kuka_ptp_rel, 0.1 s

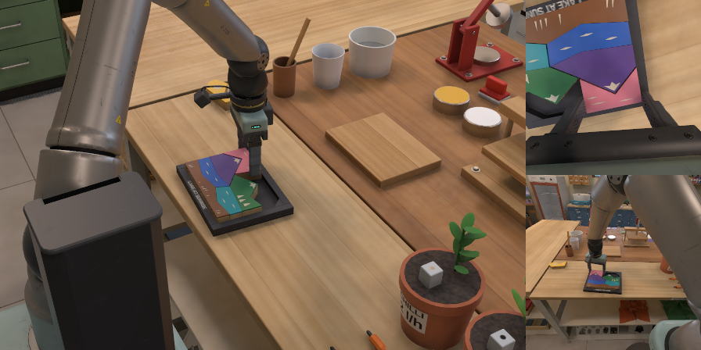R joints 38 42 -20 101 20 41 35, 362 -420 34, 0 0 -100, 97 -23 0, 79. Torso joints 542. Base. Camera -683 117 889, 70 -38 -61, -48 -88 0

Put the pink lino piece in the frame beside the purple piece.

PTP_REL {A1 -0.10, A2 0.02, A3 -0.12, A4 0.03, A5 0.14, A6 -0.01, A7 0.40}
GRIP(94.1)
